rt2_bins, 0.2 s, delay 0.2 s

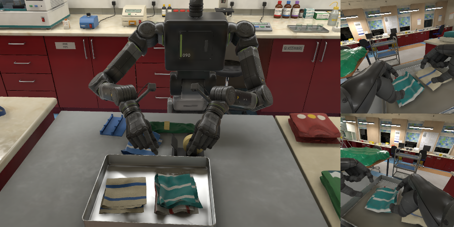R 630 -156 941, 25 53 -81, 96 -1 29, 26, tips 15 18 124, 15 75 125, 7 43 74, -10 40 66, -22 40 59. L 629 -43 942, 25 -53 -81, -96 1 -30, 26, tips 15 -19 124, 15 -75 125, 7 -43 74, -10 -40 66, -21 -39 59. Base. Camera 1390 -91 1520, -86 -2 -51, -2 100 0

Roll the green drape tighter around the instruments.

0 121 127 132 125 130 128 176 128 125 128 128 130 128 128 128 128 128 128 128 128 128 128 126 133 132 129 127 128 184 128 129 128 128 127 128 128 128 128 128 128 128 128 128 128 128 128 128
